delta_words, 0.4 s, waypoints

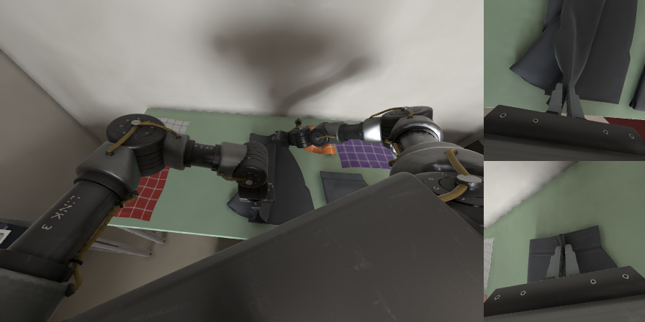R 176 679 601, -38 71 59, 90 44 5, 6. L 63 602 235, 16 97 19, 98 -14 -11, 10. Base. Head -22 56. Camera 1518, 0 83 56, 100 0 0

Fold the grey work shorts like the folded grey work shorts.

R right 4 down 1 near 1 tipright 1 close 2 L right 0 tipaway 1 close 4 B500500500
